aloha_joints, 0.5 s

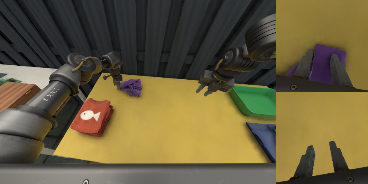R joints 133 50 -122 132 -73 11 16, 436 -336 1053, 17 -2 -99, -46 -88 -6, 30. L joints 89 1 -128 39 -60 24 55, 695 171 833, 9 2 -100, 99 14 9, 34. Torso joints 727. Base. Camera 128 0 1419, 65 0 -76, 0 -100 0
[1.556, 0.010, -2.237, 0.684, -1.044, 0.414, 0.961, 0.31, 2.314, 0.873, -2.127, 2.307, -1.282, 0.192, 0.275, 0.27, 0.727, 0.000, 0.000, 0.000]

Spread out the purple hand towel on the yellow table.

[1.527, -0.003, -2.251, 0.645, -1.026, 0.421, 0.953, 0.31, 2.314, 0.873, -2.127, 2.307, -1.282, 0.192, 0.275, 0.27, 0.727, 0.000, 0.000, 0.000]
